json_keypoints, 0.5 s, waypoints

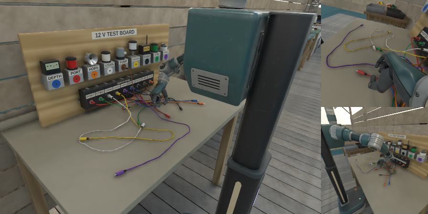R 421 -229 44, -43 9 -90, 19 98 1, 14, tips 17 26 106, 17 67 108, 7 44 74, -10 40 66, -22 39 59. Base. Camera -169 574 557, 53 -71 -46, -78 -62 5
{"arm": {"points": [472.7, -240.1, 151.5, 417.8, -245.7, 43.6, 424.3, -212.2, 43.9], "thumb": [17.1, 26.3, 106.5], "index": [17.2, 67.4, 108.2], "middle": [6.5, 43.6, 74.2], "ring": [-9.7, 40.3, 66.2], "little": [-21.5, 39.2, 59.4]}, "base": [0.0, 0.0, 0.000]}

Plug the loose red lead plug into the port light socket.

{"arm": {"points": [434.8, -234.8, 123.7, 380.0, -240.8, 15.7, 386.3, -207.2, 16.1], "thumb": [17.0, 26.4, 106.7], "index": [17.2, 66.7, 108.1], "middle": [6.5, 43.6, 74.3], "ring": [-9.7, 40.4, 65.8], "little": [-21.1, 39.3, 58.7]}}
